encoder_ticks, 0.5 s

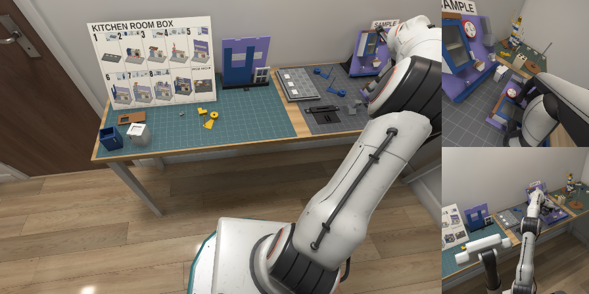R joints 29 37 69 -45 55 52, 711 -433 43, 13 3 -99, 23 -97 0, 29, tips 24 32 156, 24 101 157, 9 64 90, -14 61 80, -32 59 73. Torso joints 326. Base. Camera 13 161 581, 56 5 -83, 9 -100 0
2380,2466,2837,1534,2669,2634,29,24,32,156,24,101,157,9,64,90,-14,61,80,-32,59,73,326,0,0,2048

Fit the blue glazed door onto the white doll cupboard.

2382,2468,2835,1541,2673,2627,31,23,31,159,23,102,160,9,64,90,-15,61,81,-32,59,73,326,0,0,2048
